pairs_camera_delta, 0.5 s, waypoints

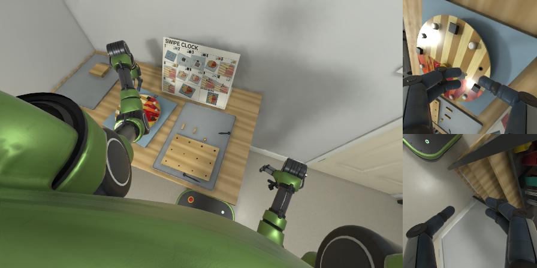R 357 228 839, -25 11 96, -52 -85 -4, 56, tips 0 -37 145, 12 36 147, -12 36 147. L -363 -232 863, -7 77 63, 15 -62 77, 27, tips 0 23 129, 12 -22 131, -12 -22 131. Base. Camera 1604, 0 -46 -89

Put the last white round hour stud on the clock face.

R: position x=+0 y=+0 z=+0 rotation rx=+0.6 ry=-0.4 rz=+0.1 grip=+1 thumb thumb_x=+0 thumb_y=+0 thumb_z=+0 index index_x=+0 index_y=+0 index_z=+0 | L: position x=+1 y=-5 z=+14 rotation rx=-9.2 ry=-1.5 rz=+0.8 grip=+1 thumb thumb_x=+0 thumb_y=+0 thumb_z=+1 index index_x=+0 index_y=+0 index_z=+0 middle middle_x=+0 middle_y=+0 middle_z=-1 | base forward=+0 left=+0 turn_left=+0.0
